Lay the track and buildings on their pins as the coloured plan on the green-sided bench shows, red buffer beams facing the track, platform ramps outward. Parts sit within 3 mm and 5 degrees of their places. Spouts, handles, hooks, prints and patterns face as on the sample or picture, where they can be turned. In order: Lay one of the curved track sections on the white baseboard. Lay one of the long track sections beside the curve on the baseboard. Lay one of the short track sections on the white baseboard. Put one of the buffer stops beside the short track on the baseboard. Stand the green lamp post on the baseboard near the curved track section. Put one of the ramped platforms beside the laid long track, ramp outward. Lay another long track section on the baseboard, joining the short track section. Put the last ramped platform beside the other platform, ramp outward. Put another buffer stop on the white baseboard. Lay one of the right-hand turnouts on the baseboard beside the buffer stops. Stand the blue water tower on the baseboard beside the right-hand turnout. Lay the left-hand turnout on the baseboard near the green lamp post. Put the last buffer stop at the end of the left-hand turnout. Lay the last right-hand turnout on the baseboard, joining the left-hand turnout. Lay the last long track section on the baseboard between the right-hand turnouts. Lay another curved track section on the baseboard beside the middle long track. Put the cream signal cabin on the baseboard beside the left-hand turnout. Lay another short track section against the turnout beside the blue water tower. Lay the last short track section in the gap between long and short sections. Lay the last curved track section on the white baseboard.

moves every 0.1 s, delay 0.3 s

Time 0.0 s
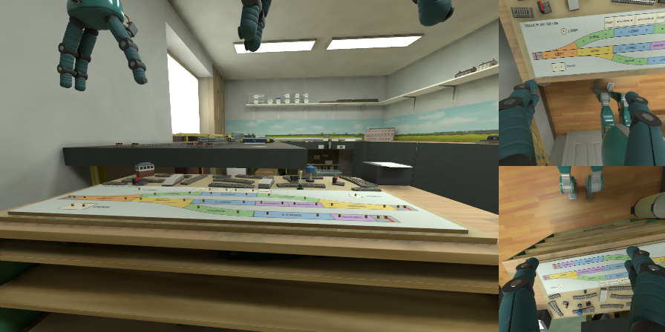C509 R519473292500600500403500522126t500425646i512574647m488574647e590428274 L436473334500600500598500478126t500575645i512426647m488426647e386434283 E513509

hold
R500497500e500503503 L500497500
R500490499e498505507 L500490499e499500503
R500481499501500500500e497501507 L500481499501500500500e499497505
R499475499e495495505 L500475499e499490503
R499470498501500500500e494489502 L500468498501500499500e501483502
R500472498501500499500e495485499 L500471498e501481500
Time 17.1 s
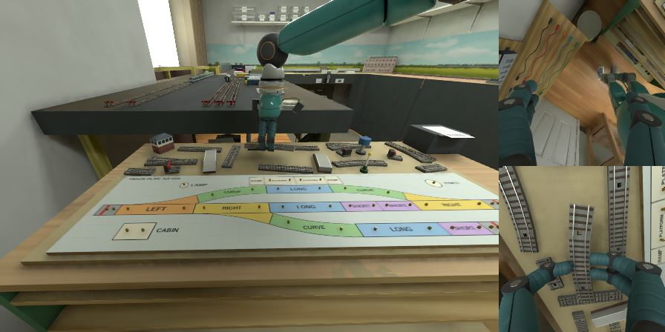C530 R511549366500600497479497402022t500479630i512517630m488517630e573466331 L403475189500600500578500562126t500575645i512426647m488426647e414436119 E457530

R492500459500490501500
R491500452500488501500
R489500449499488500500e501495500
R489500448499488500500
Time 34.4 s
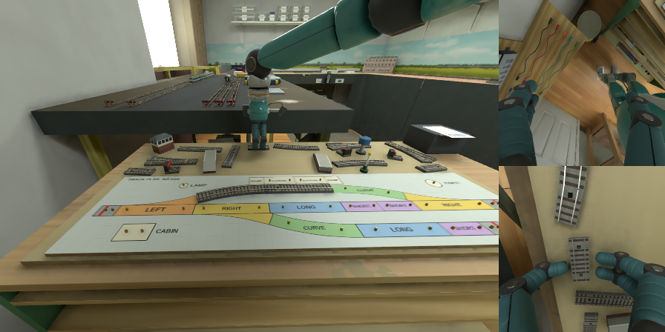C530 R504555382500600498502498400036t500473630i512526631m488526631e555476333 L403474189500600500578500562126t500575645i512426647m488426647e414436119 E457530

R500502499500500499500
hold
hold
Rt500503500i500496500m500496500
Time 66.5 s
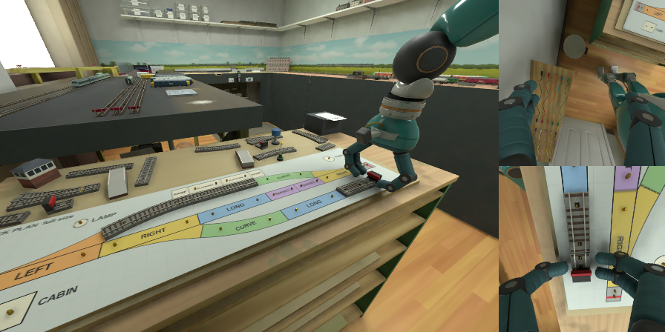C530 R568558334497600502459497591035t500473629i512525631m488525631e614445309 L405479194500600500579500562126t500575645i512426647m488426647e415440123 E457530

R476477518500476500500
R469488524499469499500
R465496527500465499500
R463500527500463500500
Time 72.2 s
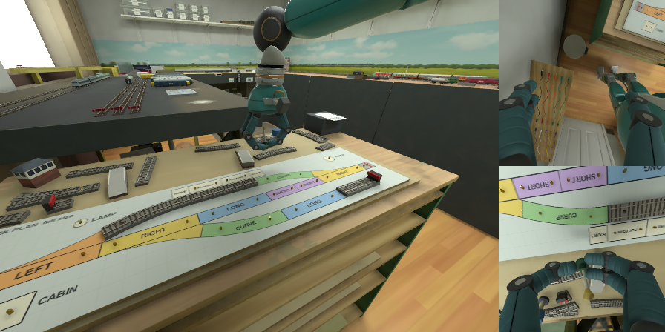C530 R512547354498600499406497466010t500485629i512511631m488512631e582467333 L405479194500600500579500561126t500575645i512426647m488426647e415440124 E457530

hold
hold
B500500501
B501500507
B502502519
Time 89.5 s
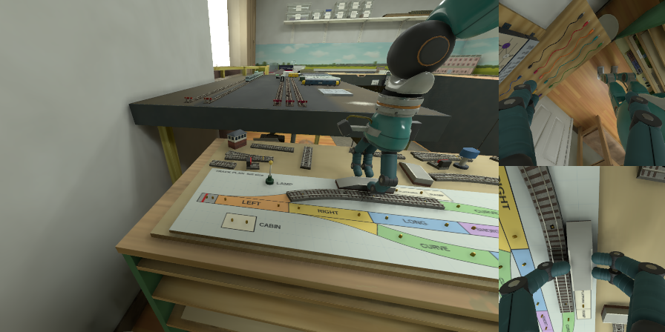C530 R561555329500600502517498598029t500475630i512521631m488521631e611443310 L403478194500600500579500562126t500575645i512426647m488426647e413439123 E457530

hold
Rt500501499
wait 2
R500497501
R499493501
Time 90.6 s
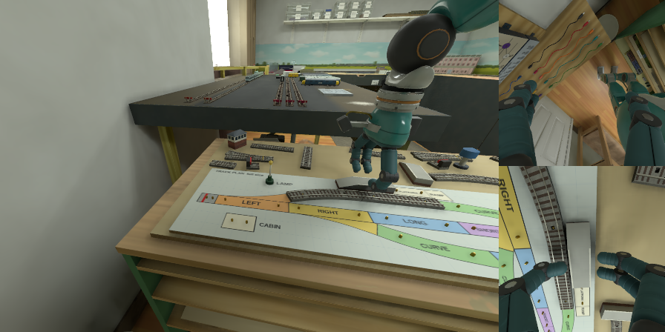C530 R560552330500600502517498598040t500471629i512528631m488528631e611442310 L403477194500600500579500562126t500575645i512426647m488426647e413439123 E457530

R469500540500502500500
R468500541500503500500e477523524
R468500541e473522523
R468501541501502500500e472522521
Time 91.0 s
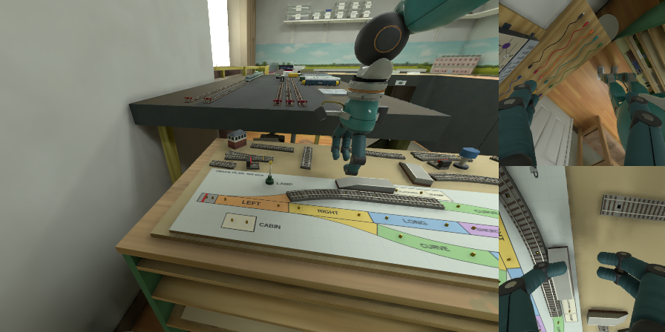C530 R551550342500600502520498598040t500471629i512528631m488528631e607449316 L403477194500600500579500562126t500575645i512426647m488426647e413439123 E457530

R468500542501503500500e468521520
R469502540
R468500541501502500500
R471501538501502500500
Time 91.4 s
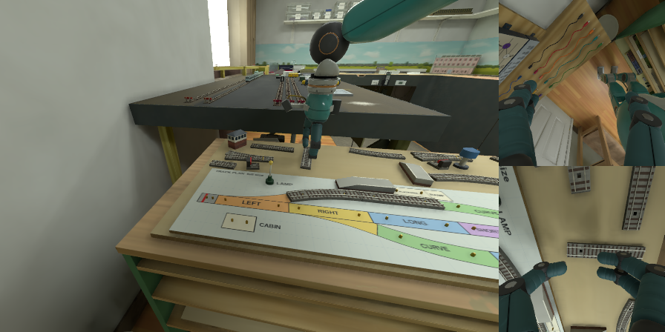C530 R537550361500600502523498597040t500471629i512528631m488528631e596459326 L403477194500600500579500562126t500575645i512426647m488426647e414439123 E457530

R474500534501502500500
R481500526501502500500
R488500517
R494500509
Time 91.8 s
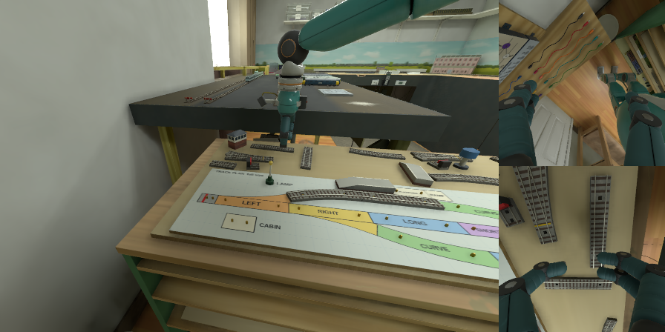C530 R524551378500600501526499597040t500471629i512528631m488528631e580468333 L403478194500600500579500562126t500575645i512426647m488426647e413439123 E457530

R497500504
R499500501
hold
hold
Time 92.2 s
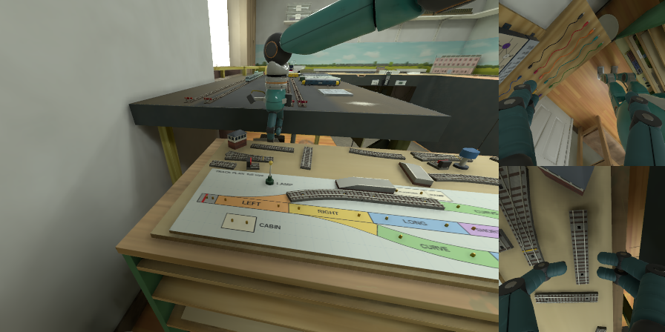C530 R518551386500600502528498596040t500471629i512528631m488528631e571472336 L403478194500600500579500562126t500575645i512426647m488426647e413439123 E457530

hold
hold
R501500500
hold
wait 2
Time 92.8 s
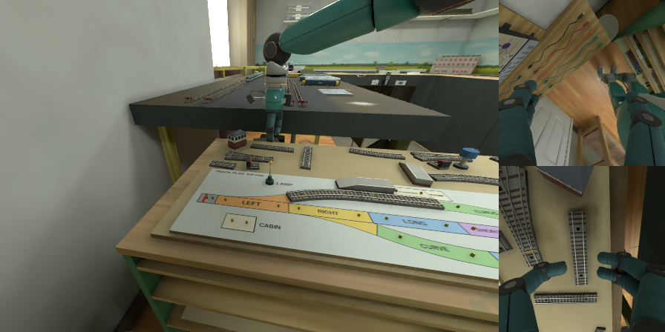C530 R517551386500600502528498596040t500471629i512528631m488528631e570472336 L403478194500600500579500562126t500575645i512426647m488426647e413439123 E457530

R500504500t500501500i500498499m500498499
R499508499t500504499i500496498m500496498
R499512499t500502500i500498499m500498499
R500514500t500505499i500496499m500496499
R500514500t500500501i500500501m500500501
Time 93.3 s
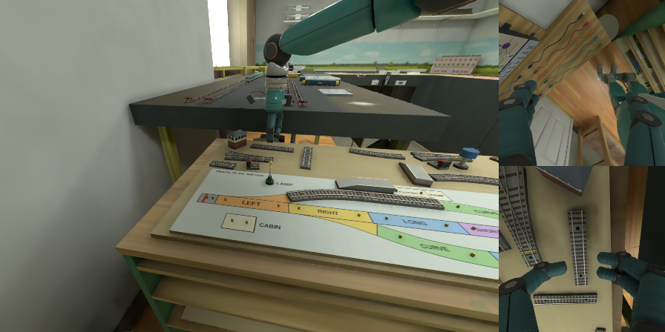C530 R518552386500600502527498596039t500472629i512527631m488527631e570473336 L403478194500600500579500562126t500575645i512426647m488426647e413439123 E457530

R500512500t500501500i500498500m500498500
R500509500t500498501i500501501m500501501
R500507500
R500504500
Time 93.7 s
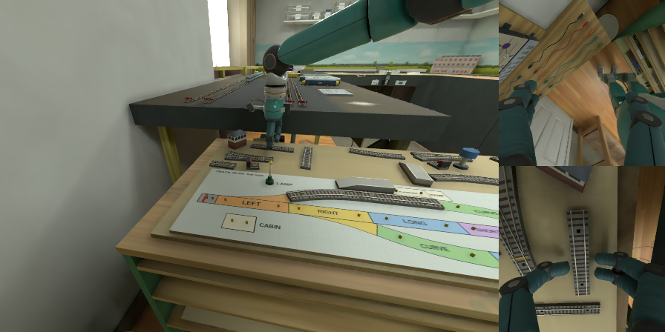C530 R517557386500600502528498596032t500475629i512525630m488524630e569476336 L403478194500600500579500562126t500575645i512426647m488426647e413439123 E457530

hold
hold
Rt500505500i500496500m500496500
Rt500506500i500495500m500495500
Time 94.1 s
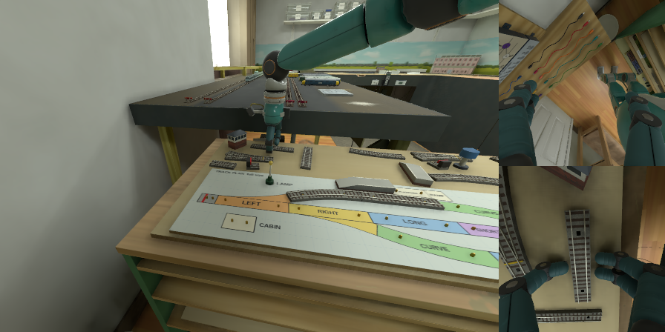C530 R517560386500600502528498596034t500474630i512525630m488525631e568477336 L403478194500600500579500562126t500575645i512426647m488426647e413439123 E457530

R500499500m500495500
Rt500503500i500495500m500495500
Rt500502500i500495500m500495500
Rt500499500i500495500m500495500
Rt500499499i500499499m500499499
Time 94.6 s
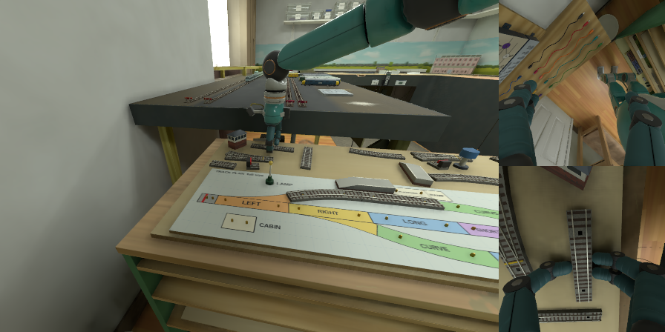C530 R517560386500600502528498596025t500479630i512521630m488520631e569477336 L403478194500600500579500562126t500575645i512426647m488426647e413439123 E457530

Rt500502498i500499499m500498499
R500499500m500499499
R500493500t500505498i500498499m500497499
R500485500
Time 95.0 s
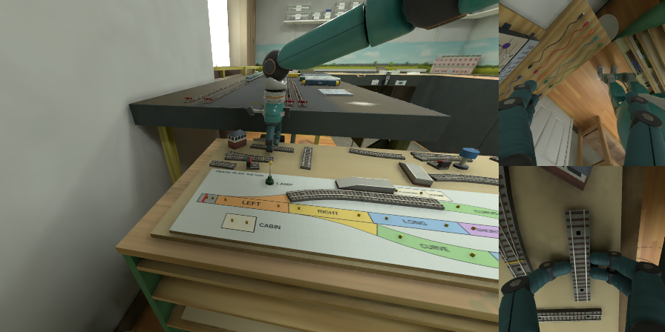C530 R517559386500600502528498596023t500478630i512518631m488518631e569477336 L403478194500600500579500562126t500575645i512426647m488426647e413439123 E457530

R500473500t500503499i500497499m500496499
R499464499t500504499i500496499e506479500
R497461493500498500500m500495498
R494465483500496499500t500505498i500495499m500495498
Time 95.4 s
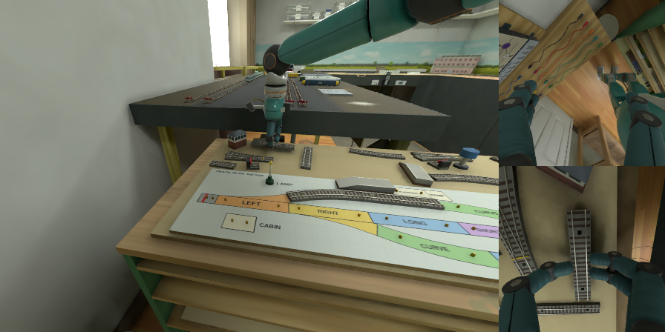C530 R517555386500600502528498596021t500480629i512518630m488518631e569476336 L403478194500600500579500562126t500575645i512426647m488426647e413439123 E457530

R489476471500494499500t500507497i500495498m500494498
R485487461499492500500
R483495453499490500500t500508496i500494497m500493497
R482499449499488500500
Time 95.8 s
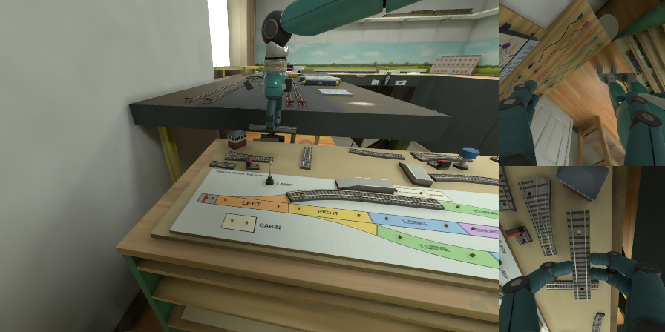C530 R516540381501600503524497597021t500479630i512517631m488517631e573467335 L403478194500600500579500562126t500575645i512426647m488426647e413439123 E457530

R482500448499488500500t500509495i500493497e502495499
R481500447499488500500e499496500
R481500447500488500500t500510495m500492496e494499502
R481501446499488500500e490502503
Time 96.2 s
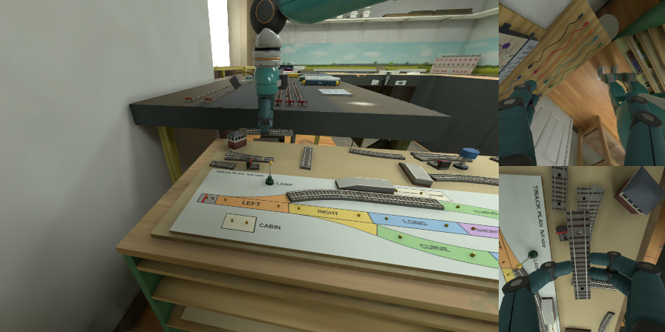C530 R509538360501600503508497600021t500479630i512517631m488517631e577464334 L403478194500600500579500562126t500575645i512426647m488426647e413439123 E457530

R481500447499488500500
R481499448499488501500
R482501448499488500500
R482501450500489500500
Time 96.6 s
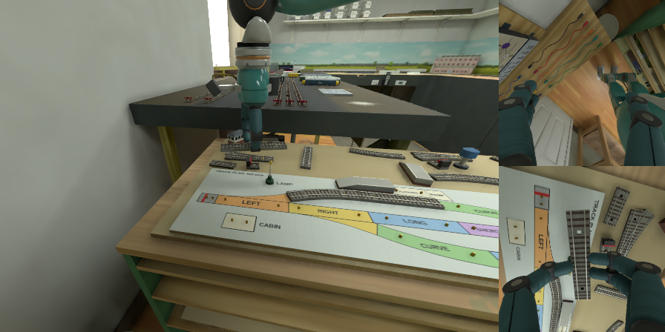C530 R501537337500600503490497599020t500480630i512517631m488517631e574463335 L403477194500600500579500562126t500575645i512426647m488426647e413439123 E457530

R485507458500491500500
R489515468499493500500
R494518481499496500500
R497516491500498500500e492507500
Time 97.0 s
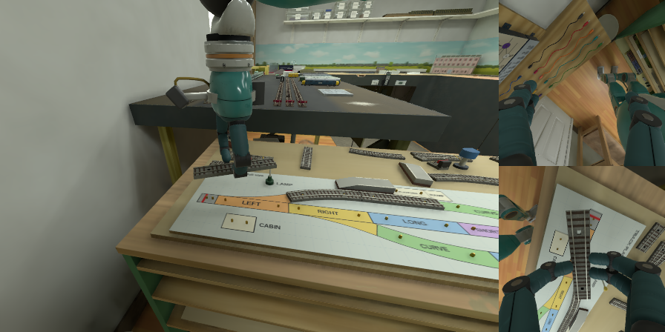C530 R493538315500600503473497596020t500480630i512517631m488517631e565467337 L403478194500600500579500562126t500575645i512426647m488426647e413439123 E457530

R499509497
hold
hold
R500500501
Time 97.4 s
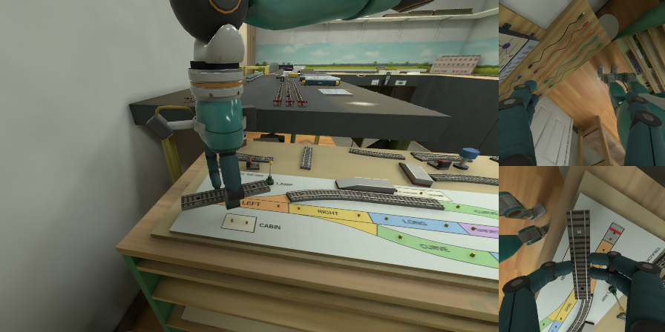C530 R491545308500600503468497595020t500480630i512517631m488517631e558472337 L403478194500600500579500562126t500575645i512426647m488426647e413439123 E457530

hold
hold
B497498495
B490492482
B480484464
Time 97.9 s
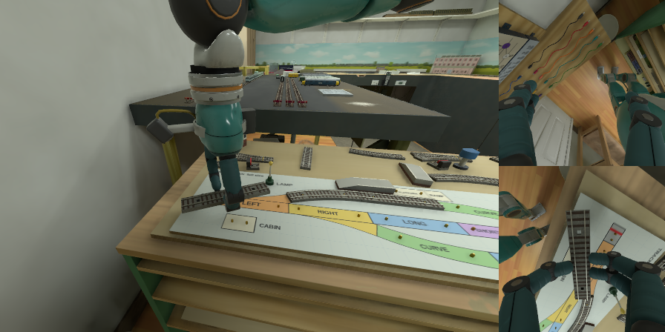C530 R491545308500600503468497595020t500480630i512517631m488517631e558472337 L403478194500600500579500562126t500575645i512426647m488426647e413439123 E457530

B472478448
B467475440
B467475440
B471478448
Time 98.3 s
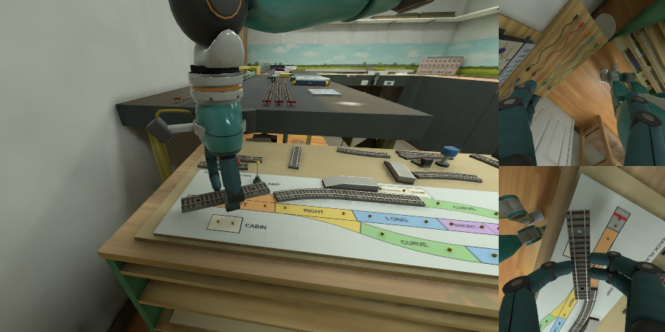C529 R495546307500600503469497595020t500480630i512517631m488517631e563473335 L405479194501600500580500561126t500575645i512426647m488426647e416440123 E457530

B479484462
B489492480
B496496490
B495492485
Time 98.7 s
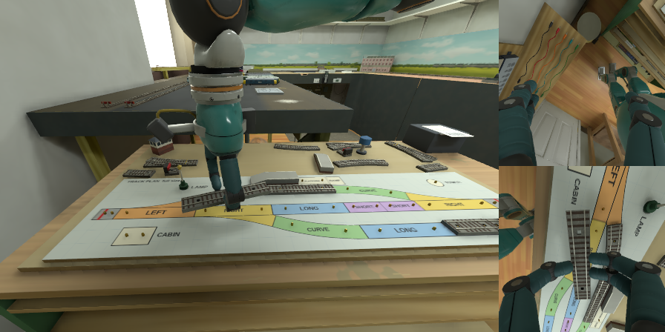C530 R491542308499600503469497595020t500480630i512517631m488517631e558468336 L402474196500600499580500560126t500575645i512426647m488426647e410435125 E457530

B489483471
B482476457
B478471450
B477470447
